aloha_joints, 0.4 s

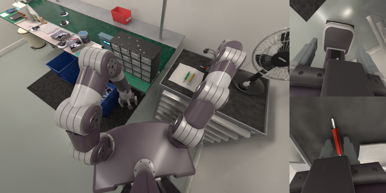R joints 42 54 10 54 0 50 88, 500 -586 316, 16 -14 -98, -75 63 -21, 29. L joints -25 28 30 111 0 11 25, 346 55 208, 0 0 -100, 0 -100 0, 94. Torso joints 737. Base. Camera 7 -13 930, 47 -7 -88, -15 -99 0
[-0.435, 0.488, 0.523, 1.937, 0.001, 0.194, 0.434, 1.00, 0.734, 0.935, 0.176, 0.934, 0.002, 0.881, 1.535, 0.31, 0.737, 0.000, 0.000, 0.000]

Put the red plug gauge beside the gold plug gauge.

[-0.435, 0.489, 0.522, 1.936, 0.000, 0.195, 0.435, 1.00, 0.734, 0.949, 0.177, 0.925, 0.002, 0.870, 1.535, 0.31, 0.737, 0.000, 0.000, 0.000]
